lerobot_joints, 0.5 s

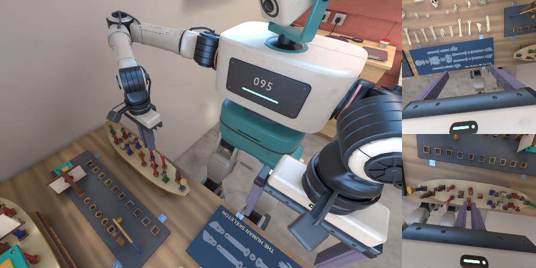R joints 107 69 -109 133 -87 84 63, 331 -270 129, 0 0 -100, -1 -100 0, 13. L joints 106 48 -82 117 -71 103 -108, 371 189 266, 0 0 -100, 0 -100 0, 128. Torso joints 330. Base. Camera 560 134 644, -55 -42 -72, -63 78 3
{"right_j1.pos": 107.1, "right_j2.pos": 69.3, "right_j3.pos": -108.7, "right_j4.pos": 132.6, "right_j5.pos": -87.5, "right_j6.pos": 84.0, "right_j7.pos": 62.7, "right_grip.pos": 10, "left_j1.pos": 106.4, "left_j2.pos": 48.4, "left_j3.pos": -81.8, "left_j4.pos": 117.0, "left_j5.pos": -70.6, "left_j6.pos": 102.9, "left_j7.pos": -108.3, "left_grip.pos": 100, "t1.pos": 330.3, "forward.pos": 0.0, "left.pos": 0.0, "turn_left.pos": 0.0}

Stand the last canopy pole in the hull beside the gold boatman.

{"right_j1.pos": 105.4, "right_j2.pos": 69.5, "right_j3.pos": -109.4, "right_j4.pos": 132.1, "right_j5.pos": -89.1, "right_j6.pos": 82.5, "right_j7.pos": 62.2, "right_grip.pos": 0, "left_j1.pos": 106.4, "left_j2.pos": 48.4, "left_j3.pos": -81.8, "left_j4.pos": 117.0, "left_j5.pos": -70.6, "left_j6.pos": 102.9, "left_j7.pos": -108.3, "left_grip.pos": 100, "t1.pos": 330.2, "forward.pos": 0.0, "left.pos": -0.1, "turn_left.pos": 0.0}
